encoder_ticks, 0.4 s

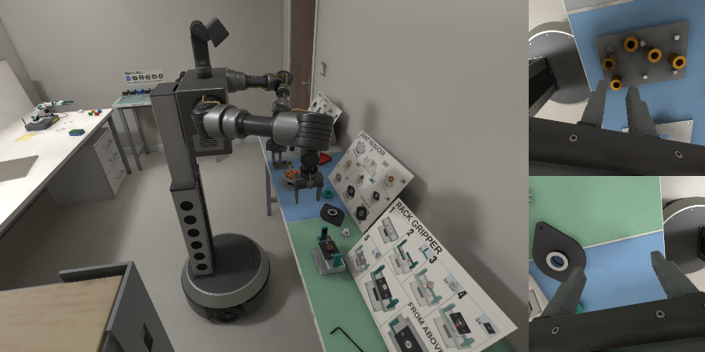R joints 100 42 -124 123 -63 -8 -105, 421 -295 116, 0 0 -100, -100 -3 0, 81. L joints 84 19 -118 123 -67 -20 80, 363 152 51, 0 0 -100, 93 -37 0, 25. Torso joints 792. Base. Camera 167 -1154 818, 8 83 -55, 99 -12 -4
3186,2526,635,3443,1336,1957,853,81,3009,2262,706,3448,1283,1820,2957,25,792,0,0,2048

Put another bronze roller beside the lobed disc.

3186,2526,635,3444,1336,1957,853,81,2977,2262,697,3416,1296,1795,2926,25,792,0,0,2048
